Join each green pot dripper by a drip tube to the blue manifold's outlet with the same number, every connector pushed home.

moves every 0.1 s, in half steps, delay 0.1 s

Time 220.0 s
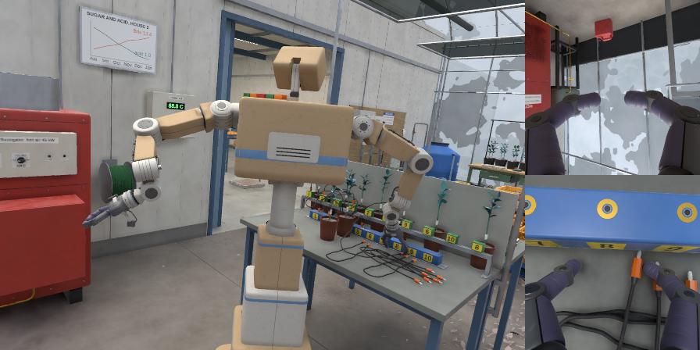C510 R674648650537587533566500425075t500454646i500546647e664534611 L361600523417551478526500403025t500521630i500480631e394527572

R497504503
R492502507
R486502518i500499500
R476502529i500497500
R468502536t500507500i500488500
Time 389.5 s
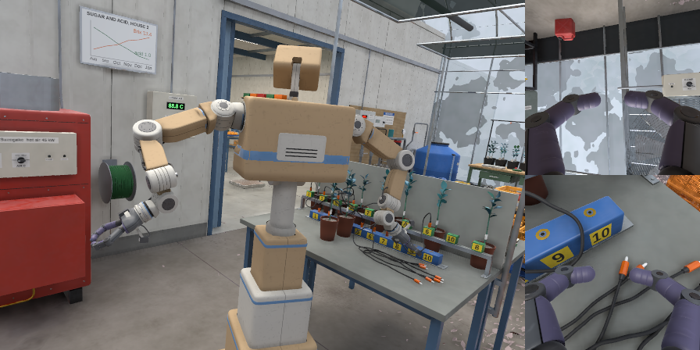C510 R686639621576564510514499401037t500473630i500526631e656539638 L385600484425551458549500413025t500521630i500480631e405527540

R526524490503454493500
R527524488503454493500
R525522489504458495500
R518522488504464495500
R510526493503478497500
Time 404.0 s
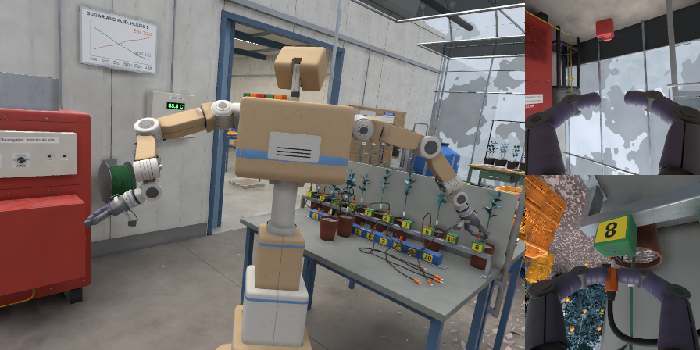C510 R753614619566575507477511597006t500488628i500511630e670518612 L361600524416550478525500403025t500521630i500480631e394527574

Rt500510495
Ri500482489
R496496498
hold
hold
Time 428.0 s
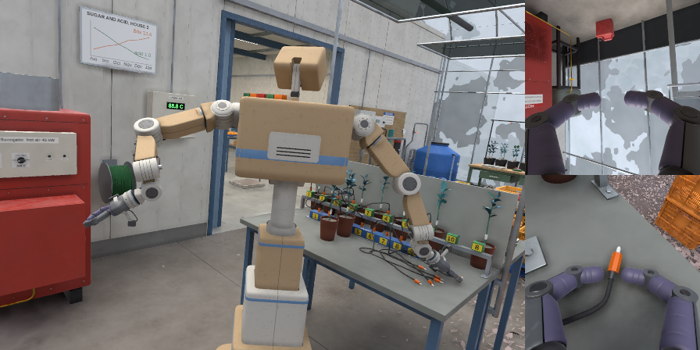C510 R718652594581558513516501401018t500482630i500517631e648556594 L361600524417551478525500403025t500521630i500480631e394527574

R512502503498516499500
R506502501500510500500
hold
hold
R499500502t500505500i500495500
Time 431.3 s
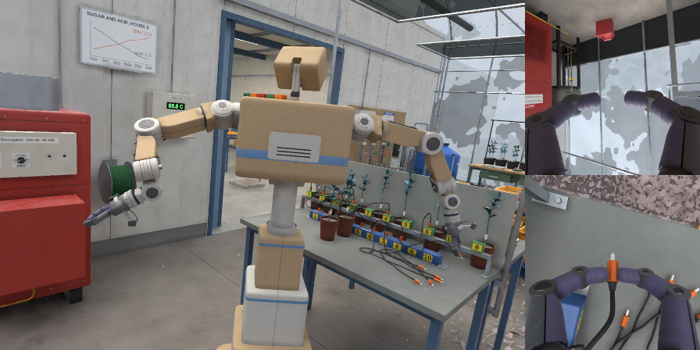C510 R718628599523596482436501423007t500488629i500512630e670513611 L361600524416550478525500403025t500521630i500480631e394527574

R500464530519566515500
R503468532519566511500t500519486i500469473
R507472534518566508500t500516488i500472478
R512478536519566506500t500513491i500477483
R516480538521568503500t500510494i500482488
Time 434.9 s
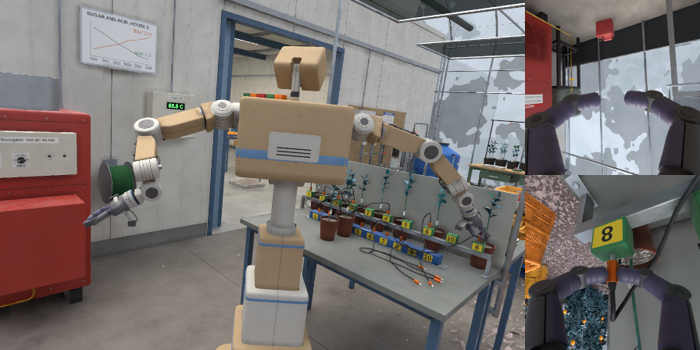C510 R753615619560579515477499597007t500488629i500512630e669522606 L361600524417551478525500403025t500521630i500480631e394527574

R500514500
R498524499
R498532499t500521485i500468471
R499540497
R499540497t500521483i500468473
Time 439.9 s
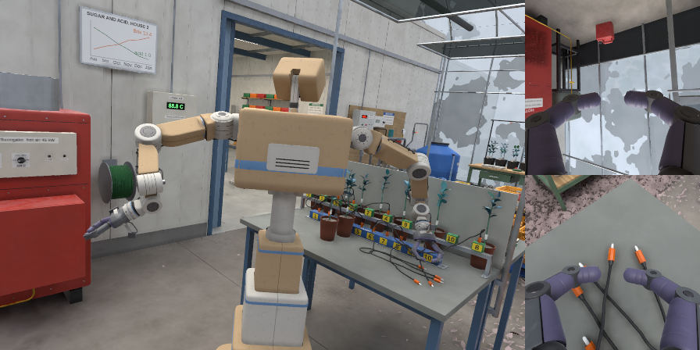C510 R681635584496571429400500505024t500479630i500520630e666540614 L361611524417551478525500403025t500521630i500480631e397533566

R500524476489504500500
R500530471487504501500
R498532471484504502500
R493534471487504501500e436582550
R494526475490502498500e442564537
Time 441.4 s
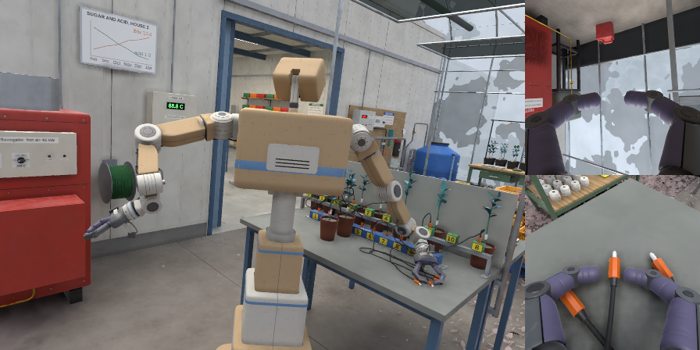C510 R681652573493557418401502510024t500479630i500520630e643572622 L361611524417551478525500403025t500521630i500480631e397533566

hold
Rt500503500i500498501
Rt500505500i500496501
hold
R502500501t500504500i500495500
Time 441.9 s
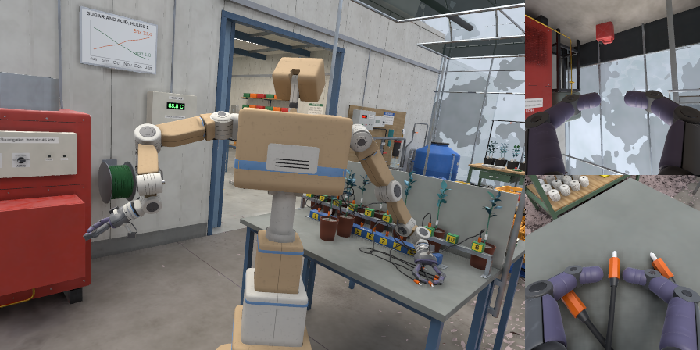C510 R681652573492557418401501510019t500483630i500518630e643572622 L361611524417551478525500403025t500521630i500480631e397533566

Ri500495500
Rt500503500i500495500
Ri500495500
Rt500503500i500495500
Rt500504497i500491495
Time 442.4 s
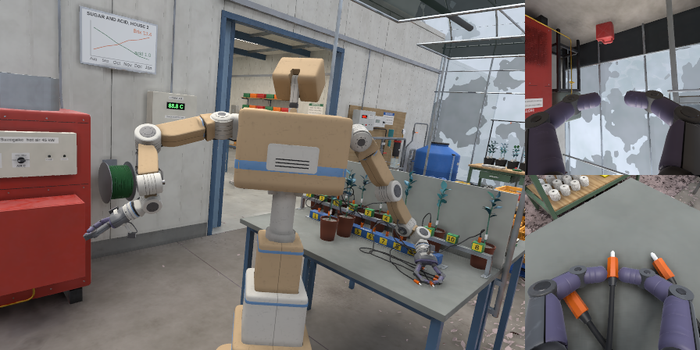C510 R681652573493557418401501510010t500486630i500513631e643572622 L361611524417551478525500403025t500521630i500480631e397533566

Rt500513491i500479485
Rt500520484i500470474
R502494501t500520484i500470474
R500486500t500522484i500468473
R500474496t500520486i500470476
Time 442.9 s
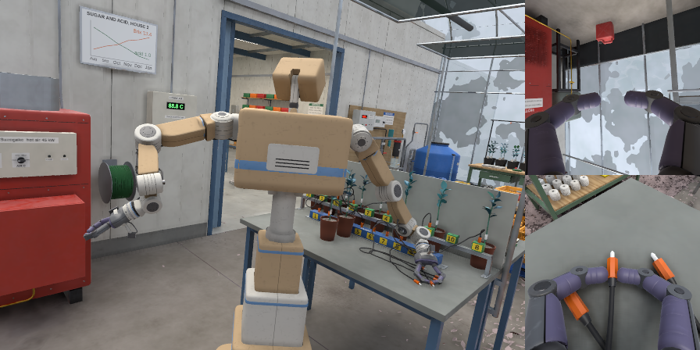C510 R682652573493557418401501510008t500488629i500512630e643571622 L361611524417551478525500403025t500521630i500480631e397533566

R499466493500500500500t500516489i500474481e520480509
R499470493t500513491i500478485
R497482497t500510493i500482488
Rt500510494i500483490
hold
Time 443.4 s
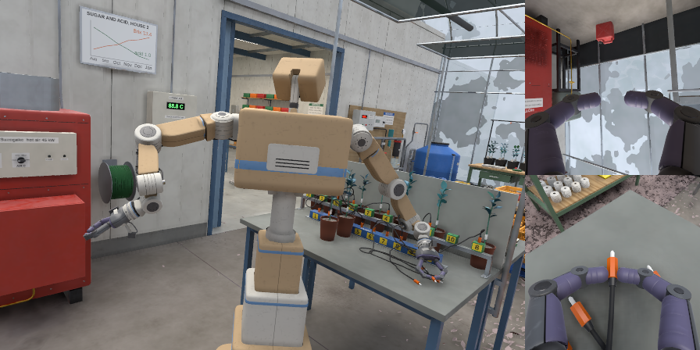C510 R682647571493558419401502510007t500488629i500512630e647567624 L361611524417550478525500403025t500521630i500480631e397533566

hold
Ri500483489
R501492498500502500500
R504476500504504500500e544454495
R512462508509504500500e576412488
R517454525519506497500t500512492i500481487e587388473
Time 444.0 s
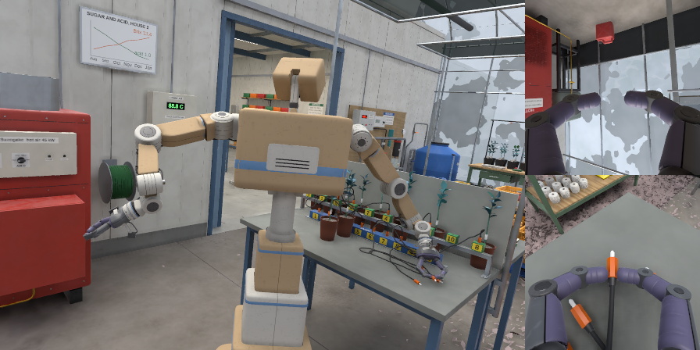C510 R682645571491558419401502512007t500488630i500512630e651564624 L361611524417551478525500403025t500521630i500480631e397533566

R521452547537518495500t500514490i500478484
R525452572552526491500t500516489i500475481
R519452594560526488500t500518487i500472478
R510450605561522486500t500520485i500469474
R502448608557518486500t500521483i500468472
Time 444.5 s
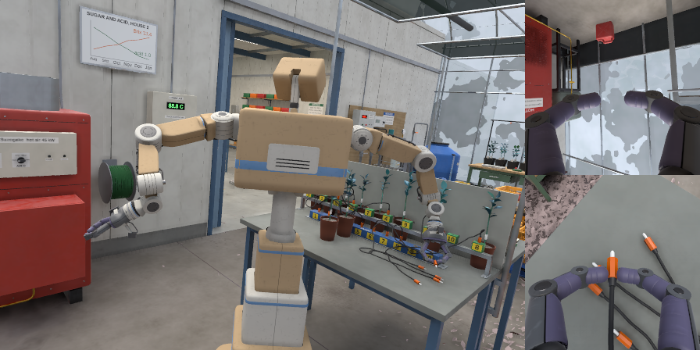C510 R688634586487584447404502527007t500488630i500512630e670527614 L361611524416550478525500403025t500521630i500480631e397533566

R502450604550512487500
R504446603550510487500
R503448600548508486500
R506448604549510485500
R508454604550512481500
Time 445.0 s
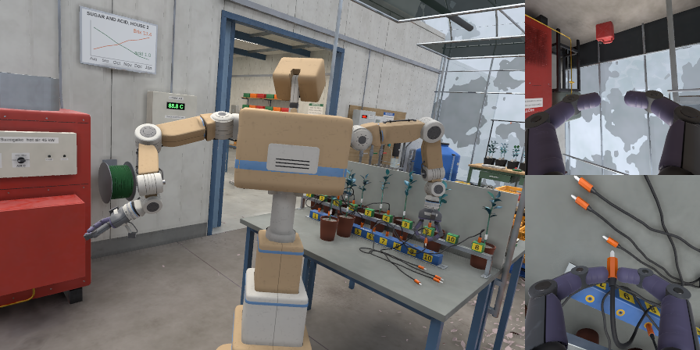C510 R689620616497600492407500537007t500488630i500512630e669499611 L361611524416550478525500403025t500521630i500480631e397533566

R512474604551516479500
R516504601554518478500
R518550582552518477500
R520580559546518477500
R516584529532514482500
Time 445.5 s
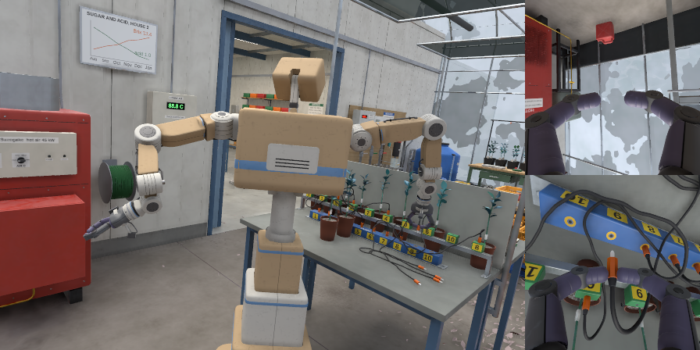C510 R694618644519591537413498549007t500488630i500512630e669501606 L361611524417551478525500403025t500521630i500480631e397533566

R508570506521508487500
R501538498510504492500
R496512498
Rt500520485i500470475
Rt500516488i500474480
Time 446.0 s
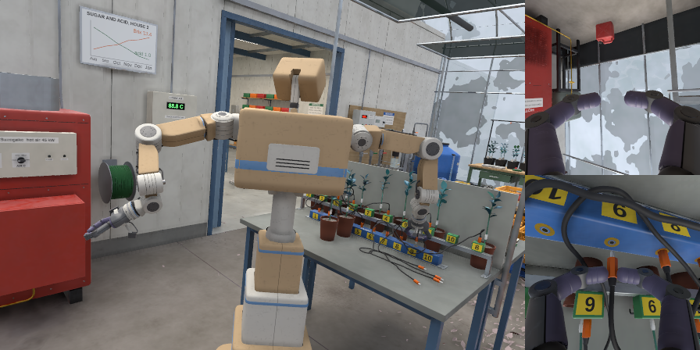C510 R697632648531581550417498555007t500488630i500512630e671520611 L361611524417550478525500403025t500521630i500480631e397533566

R500500500t500513491i500478485
Rt500510494i500483489
R498504499498498504500
R499510497498500505500
R499510497498500505500
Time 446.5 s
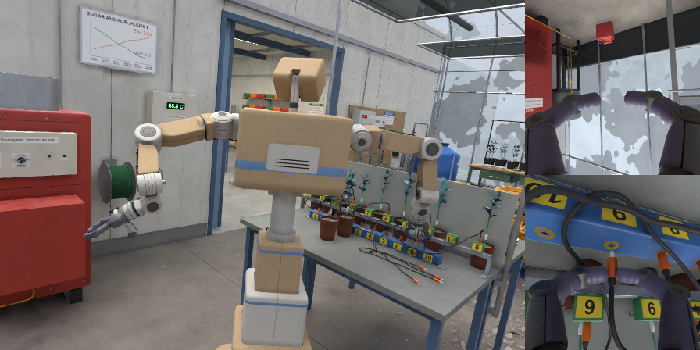C510 R696633648529582550416497555007t500488630i500511630e671520611 L361611524417550478525500403025t500521630i500480631e397533566

R497508501
R499506502
R500504500
R497504501
R499506502t500512493i500482489
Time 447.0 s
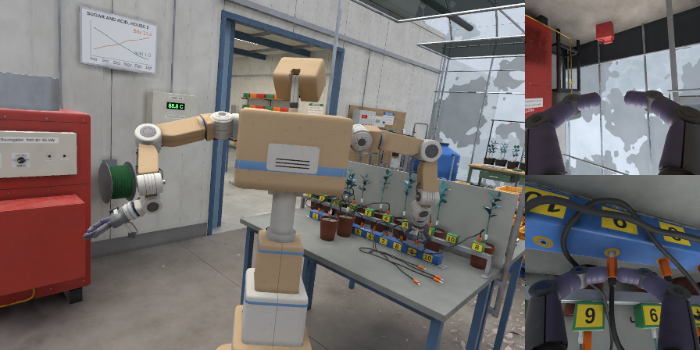C510 R696635647528582549416495555007t500488630i500511630e671522611 L361611524417551478525500403025t500521630i500480631e397533566

R499506502t500514491i500478486
Rt500516489i500475482
Rt500518487i500472479
Rt500520485i500470475
Rt500523482i500467471
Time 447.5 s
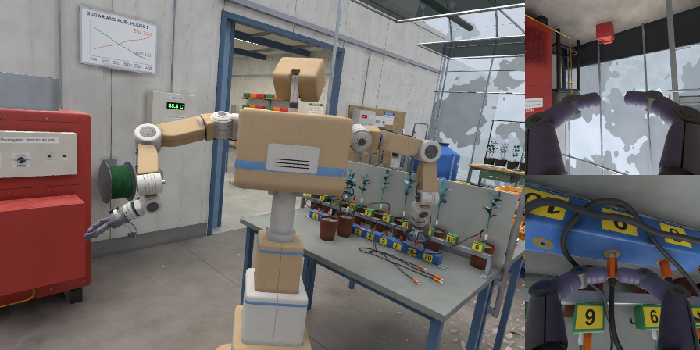C510 R696636647528582549416496555007t500488630i500511630e671523611 L361611524417551478525500403025t500521630i500480631e397533566

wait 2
R497510503
R497518503
R496524505
R496532505
R496538505
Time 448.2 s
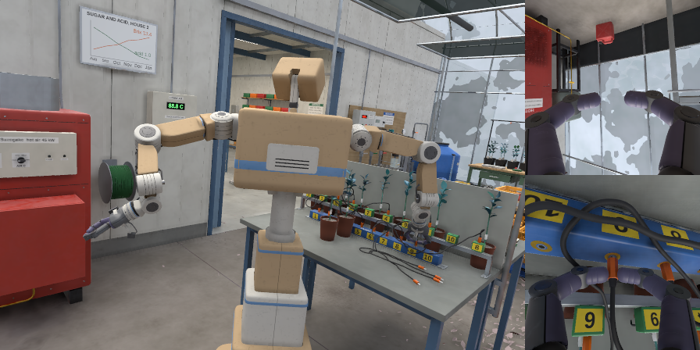C510 R696637648529582550416496555008t500488629i500512630e670524612 L361611524417551478525500403025t500521630i500480631e397533566

R495534502
R495536502
hold
R495528502
hold
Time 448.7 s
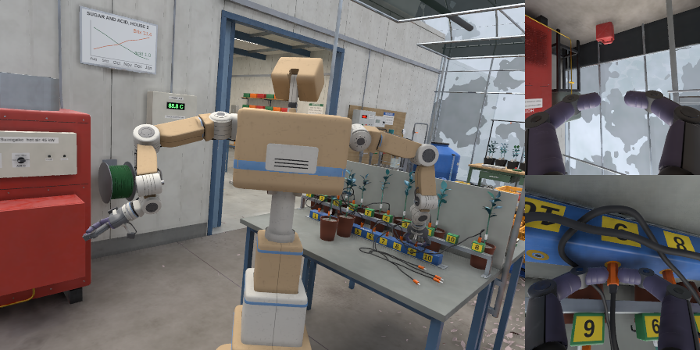C510 R697639648529582550416496555008t500488628i500512630e670528612 L361611524417551478525500403025t500521630i500480631e397533566

Rt500522485i500466473
R497516503t500518488i500470478
R497500501t500507496i500486492
R496488494t500494501i500503499
R493480486t500491501i500508500
R487468475t500490502i500510501
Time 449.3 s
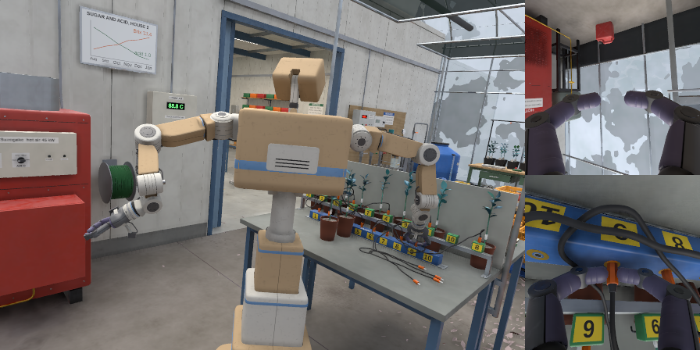C510 R696639647528583549416496555008t500487629i500512630e670526612 L361611524416550478525500403025t500521630i500480631e397533566

R480462467t500494501i500508501
R476444465494496504500t500499500i500503501
R477422463486490507500
R472428464474480515500i500499500e491392472
R467450461460470521500e486410483
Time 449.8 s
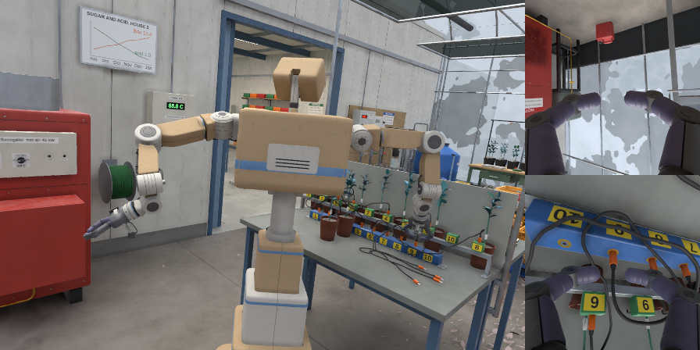C510 R691626638525586546415497552026t500479630i500521631e671510608 L361611524416550478525500403025t500521630i500480631e397533566

R461478445453468523500
R452506426452470520500
R450526421451470515500
R453534420449466512500
R457536424448464509500
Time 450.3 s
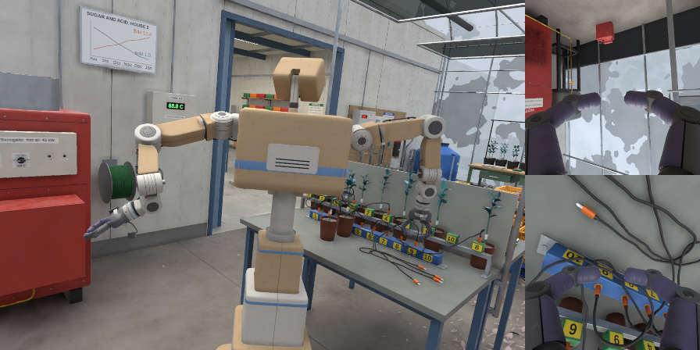C510 R680623620501599511404498528025t500479630i500520631e669498608 L361611524417551478525500403025t500521630i500480631e397533566

R460536427445464506500
R461534430444464503500
R466528430445462500500
R469522433445460495500
R470516436445460491500
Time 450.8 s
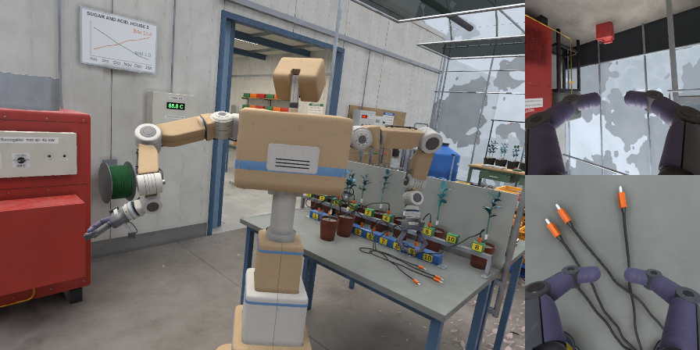C510 R669632599501593462400499495025t500479630i500520631e671514613 L361611524417551478525500403025t500521630i500480631e397533566

R474510451452466490500
R481506465461472489500
R488502482475482491500
R494500493
hold
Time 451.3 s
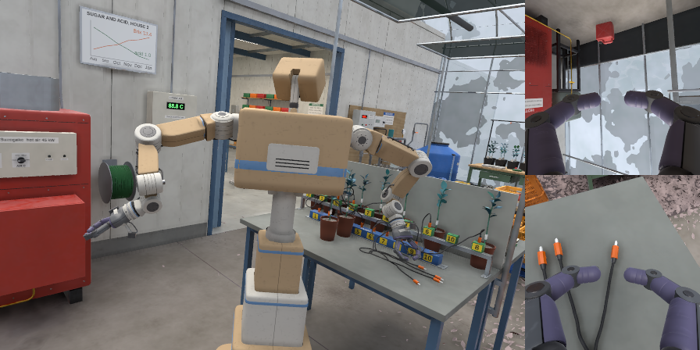C510 R664635586522572434405500468025t500479630i500520631e667539616 L361611524417551478525500403025t500521630i500480631e397533566

hold
R503512488495502498500
R507524475488508497500
R511534466485510495500
R512540464483510494500
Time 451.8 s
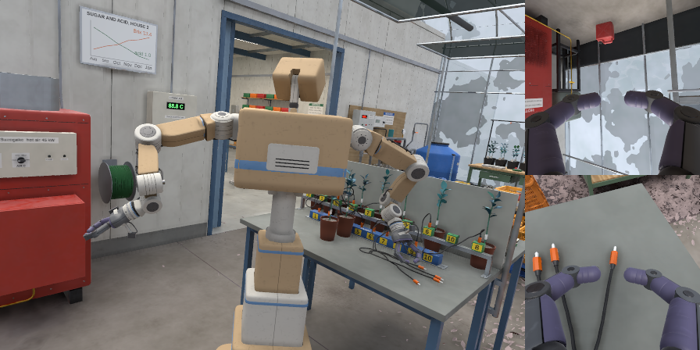C510 R664638582522568430405500470025t500479630i500520631e665543617 L361611524417551478525500403025t500521630i500480631e397533566

R510542467485510495500
R507540475488508497500
R504536482493504497500
R502532490
R502524496
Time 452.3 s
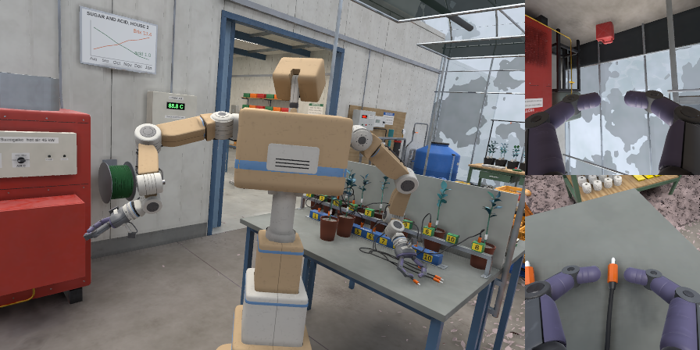C510 R667649574518557420403499478025t500479630i500520631e657558618 L361611524417551478525500403025t500521630i500480631e397533566

R500516500501500498500
R499508502
hold
hold
Rt500504500i500495500
hold
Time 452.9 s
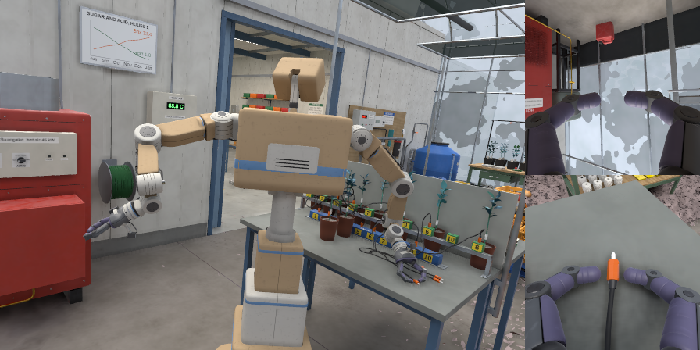C510 R667652573519557420403500478025t500479630i500520631e654562619 L361611524417551478525500403025t500521630i500480631e397533566

Rt500504500i500495500
Rt500503500i500495500
Rt500503500i500495500
Rt500503500i500495500
Rt500503500i500495500
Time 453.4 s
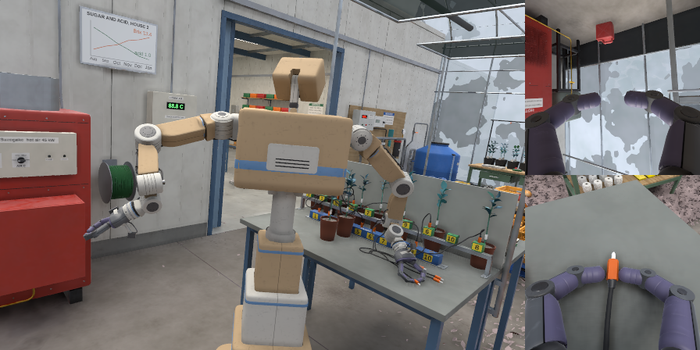C510 R667653573519557420403501478013t500484630i500513631e654562619 L361611524417551478525500403025t500521630i500480631e397533566

Rt500499500i500499500
Rt500507495i500487492
Rt500516489i500476481
Rt500519487i500473477
R500492500t500515491i500477483
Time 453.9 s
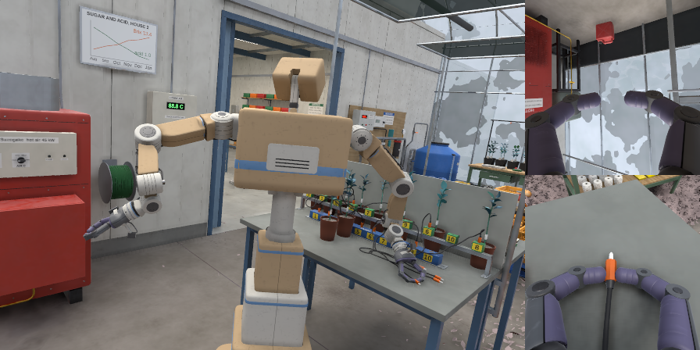C510 R667653573519557420403501478008t500486629i500510630e654562619 L361611524417551478525500403025t500521630i500480631e397533566

R501482498t500513493i500480487
R502470495t500510495i500483490
R503466493
R502476495i500483489
R501488498
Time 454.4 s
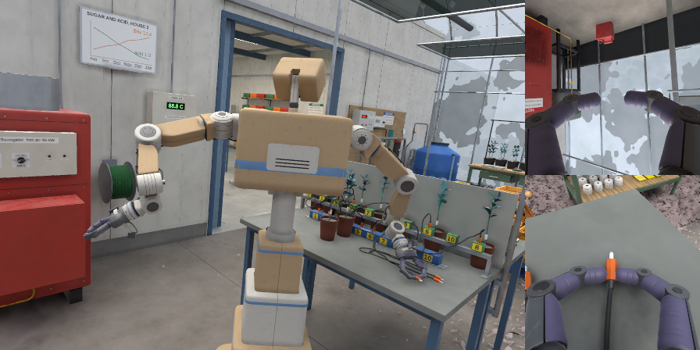C510 R667648572519557420403501477007t500486629i500510630e658557617 L361611524417550478525500403025t500521630i500480631e397533566

hold
hold
R507478523512506503500
R514458546528514506500
R523450576543522506500t500511493i500481487
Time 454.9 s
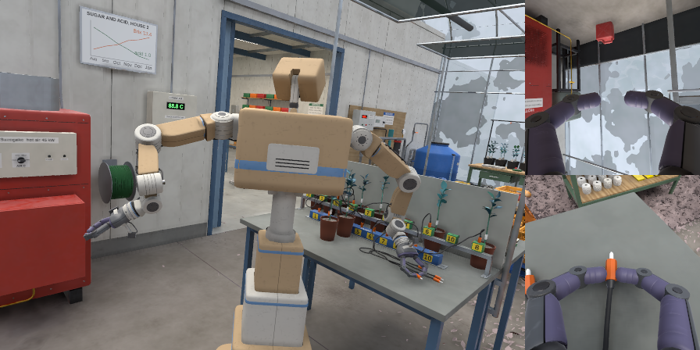C510 R668645574517560422402501479007t500486629i500510630e660553616 L361611524417551478525500403025t500521630i500480631e397533566

R527448597554528507500t500514491i500478484
R525444610555528505500t500516490i500475481
R521440615549526502500t500518488i500473478
R517440613546524501500t500520486i500470474
R518440611544522500500t500521484i500468471e497412492
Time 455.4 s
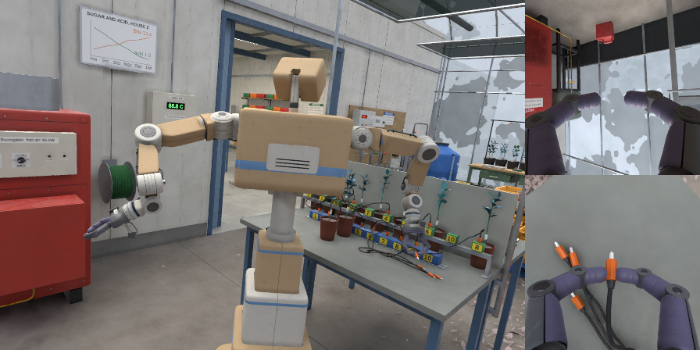C510 R673632600500589454400501502007t500487629i500510631e671518615 L361611524416550478525500403025t500521630i500480631e397533566

R520442612545522498500
R522446608544522495500i500468470
R523444609543522493500
R523446609543522493500
R523450609543520491500
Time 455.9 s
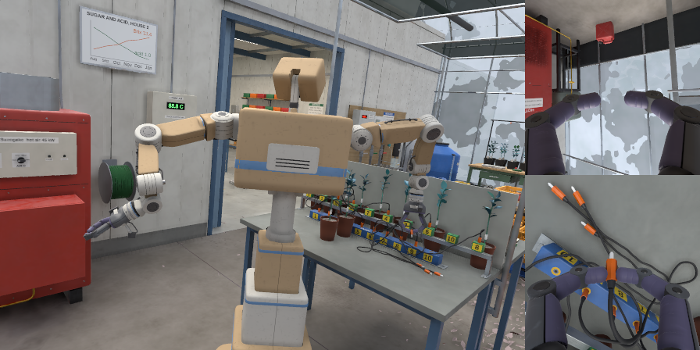C510 R679617630498600492403500522007t500487629i500511631e669498611 L361611524416550478525500403025t500521630i500480631e397533566

R526454608542520488500
R532460609541520486500
R536470610542520484500
R542488611544522480500
R545508606543522478500
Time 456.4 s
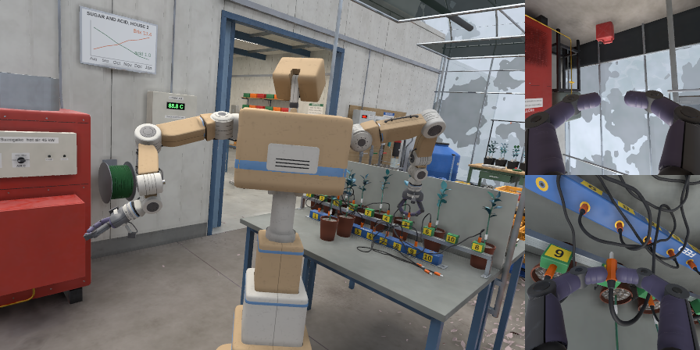C510 R687606661512595530408499540007t500487629i500511631e668495607 L361611524417551478525500403025t500521630i500480631e397533566

R537528584538520480500
R527536558527518484500
R515526531516512489500
Rt500523483i500466470
Rt500522484i500468472
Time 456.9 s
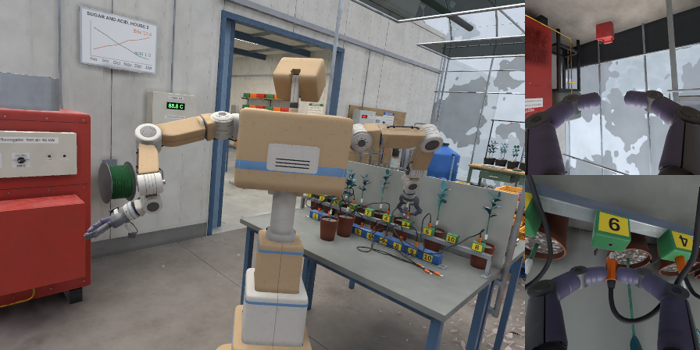C510 R697611681532579552416498555007t500487629i500511631e671510611 L361611524416550478525500403025t500521630i500480631e397533566

Rt500519487i500471477
R498500499t500516490i500474482
Rt500512493i500479487
R500500500i500480487
R500500500
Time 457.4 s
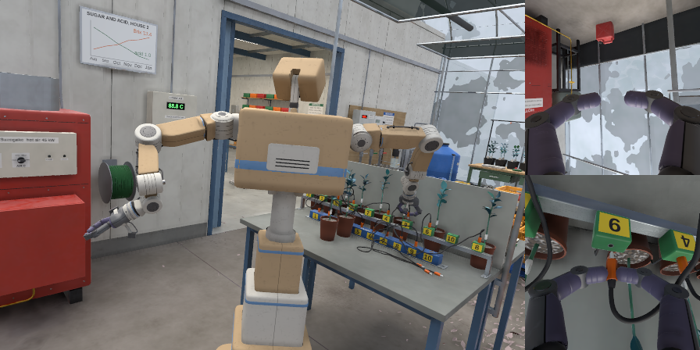C510 R697612681533579552417498555007t500487630i500511632e671510612 L361611524417550478525500403025t500521630i500480631e397533566

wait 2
R497498501
hold
R499500502
R499504502
R500506500
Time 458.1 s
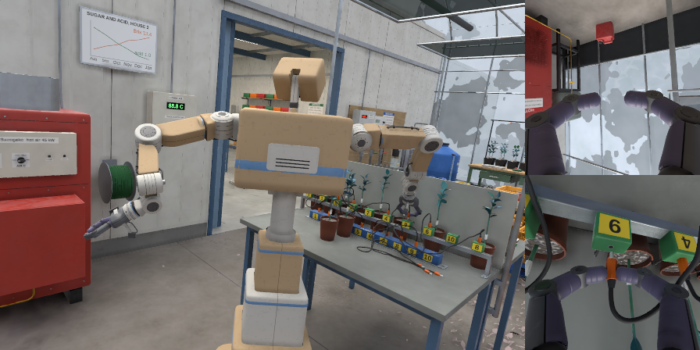C510 R697612681533579552416499555007t500487630i500511632e671511612 L361611524417550478525500403025t500521630i500480631e397533566

R500504500
R500504500
R499504502
R499504502
R497506501
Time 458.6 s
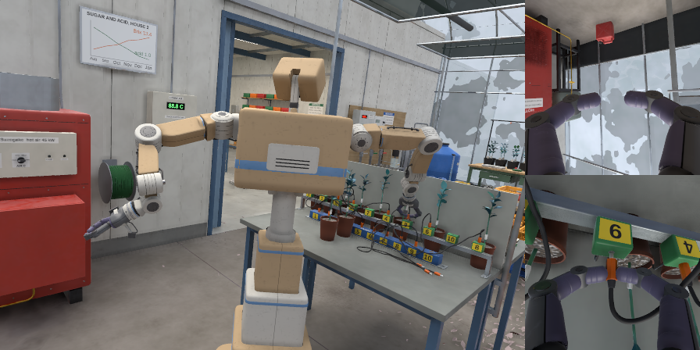C510 R697614681533579552416499555007t500487630i500510632e671512612 L361611524417550478525500403025t500521630i500480631e397533566

Rt500513491i500478485
Rt500516489i500475482
R499504502t500518488i500473479
Rt500520485i500470475
Rt500522484i500468472
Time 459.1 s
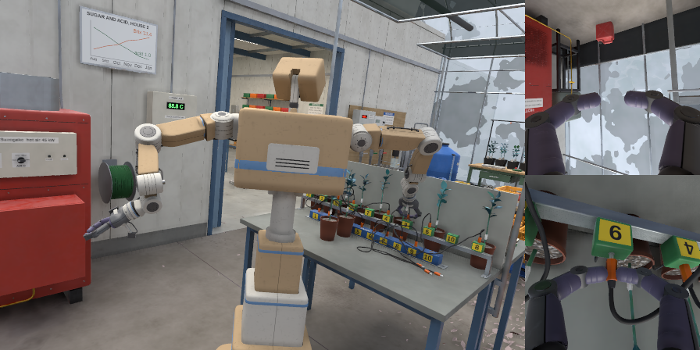C510 R697615681533579552417499555007t500487630i500511631e671513612 L361611524417551478525500403025t500521630i500480631e397533566

Rt500524481i500465468
hold
hold
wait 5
R497512501
R498522499
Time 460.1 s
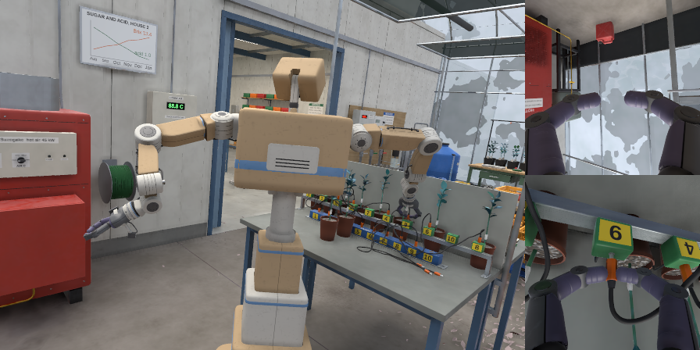C510 R697615681533579552417499555007t500487630i500511631e671513613 L361611524417551478525500403025t500521630i500480631e397533566

R498530499
R498538499
R500540500
R499534502
R499532502
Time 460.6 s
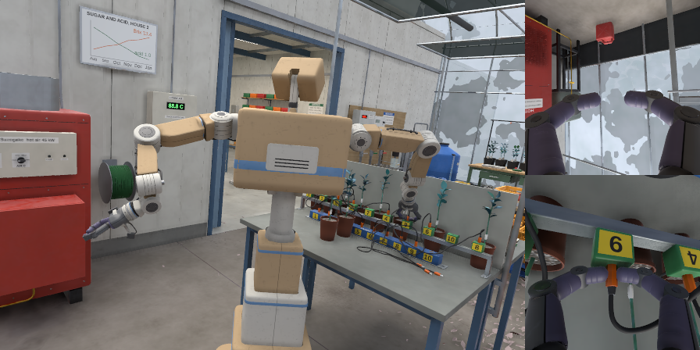C510 R697618681534578553417499555007t500487630i500511631e671516614 L361611524417551478525500403025t500521630i500480631e397533566

hold
R499532502497498503500
hold
R499528502t500519488i500471479
R497512501t500507497i500488495
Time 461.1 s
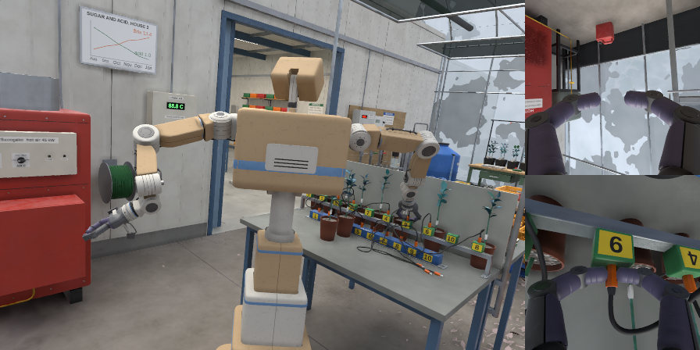C510 R697619681534578553417499555008t500487629i500511630e671517614 L360611524417551478525500403025t500521630i500480631e397533566

R498494499t500499500i500500501
R493484492t500497500i500503500
R488476484t500495500i500505500
R482470472t500490501i500510499
R474464464499498502500t500495500i500508500
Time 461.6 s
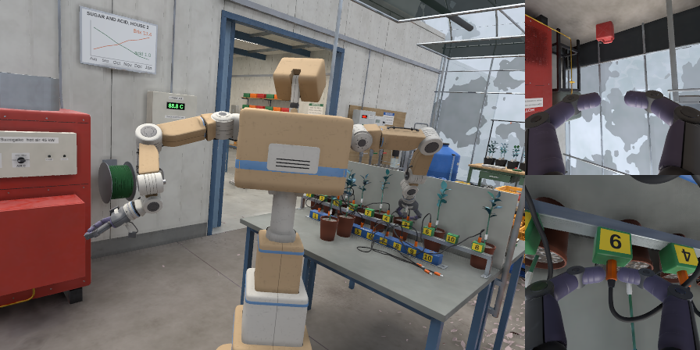C510 R695615678533579552416499555014t500483630i500514631e671512612 L361611524416550478525500403025t500521630i500480631e397533566

R464450449490492507500i500505500
R459446436476482514500
R463464431463472519500
R470492430453464521500
R476516421452460518500
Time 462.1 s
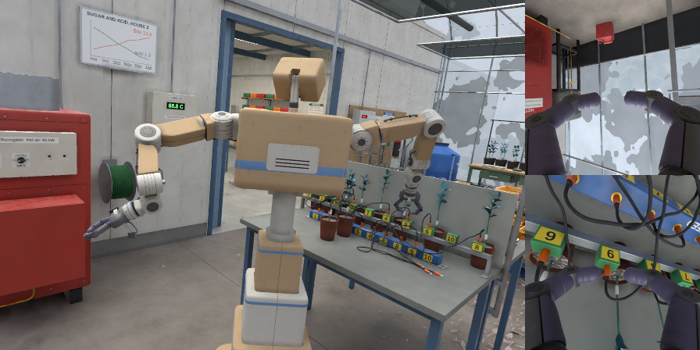C510 R686605662517590539409499541025t500479630i500520631e668494607 L361611524417551478525500403025t500521630i500480631e397533566

R477532409451458515500
R484538403454456510500
R488540400453454507500
R495540404455452502500
R503540405453450497500
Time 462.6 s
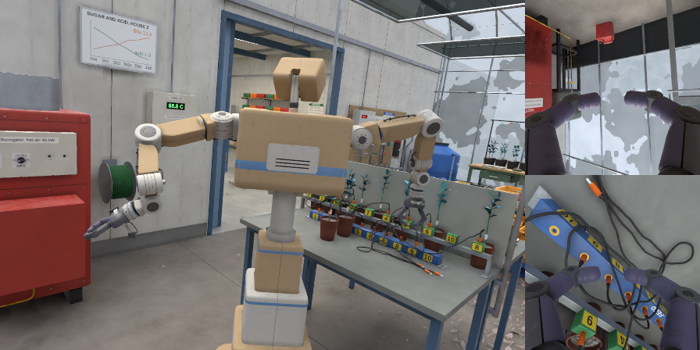C510 R681615636500600499400500501025t500479630i500520631e668495612 L361611524417550478525500403025t500521630i500480631e397533566

R511536411453450492500
R515534417455450488500
R520534426457450483500
R522536437461448480500
R523540453462448477500
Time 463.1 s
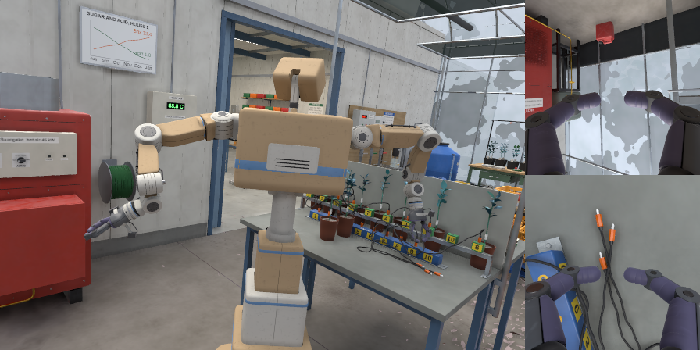C510 R685625612518591463411500455025t500479630i500520631e670509617 L361611524417551478525500403025t500521630i500480631e397533566

R523542469464452473500
R519538482468460473500
R511532494478468477500
R504518502488480484500
R501504503
